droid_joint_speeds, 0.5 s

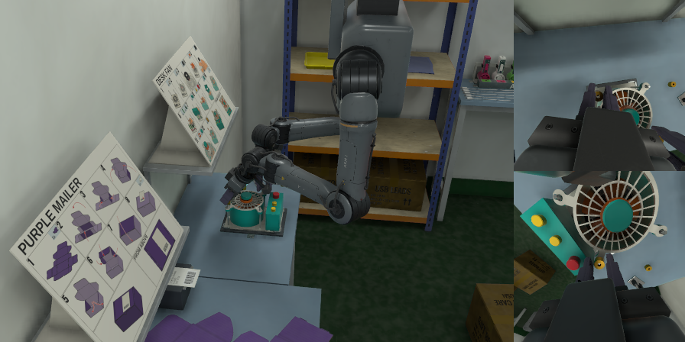R joints -10 -1 -20 105 -35 -97 -17, 319 -70 105, 0 0 -100, 95 -30 0, 27. L joints -4 11 -39 104 16 -63 8, 433 42 124, 50 -16 -85, -30 -95 0, 18. Torso joints 602. Base. Camera 101 1527 1134, 13 -85 -51, -99 -15 0

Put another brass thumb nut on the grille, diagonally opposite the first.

[0.00, 0.00, 0.00, 0.00, 0.00, 0.00, 0.00, 0.72, -0.01, -0.01, 0.02, -0.07, -0.03, 0.07, 0.01, 0.88, 0.000, 0.000, 0.000, 0.000]
